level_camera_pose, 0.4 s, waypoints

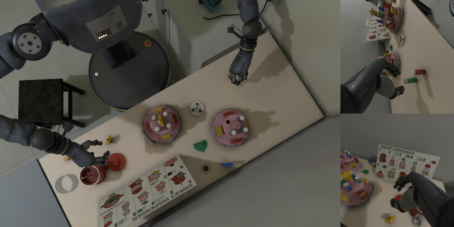R -258 1000 -7, 46 85 25, 53 -4 -84, 30, tips 15 24 124, 24 69 125, 7 69 125, -10 40 66, -21 39 59. L 310 1116 306, 40 84 -37, 68 0 73, 34, tips 15 -22 124, 24 -71 125, 6 -71 125, -10 -40 66, -21 -39 60. Camera 1201, 0 99 13, 100 0 0
R435750248546585525553496416030t500500500i500500500m500500500r500500500l500500500 L577779327540584463568500573034t500500500i500500500m500500500r500500500l500500500

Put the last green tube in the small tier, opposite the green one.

R425750247546585525554496416030l501500500 Lt500499500r500499499
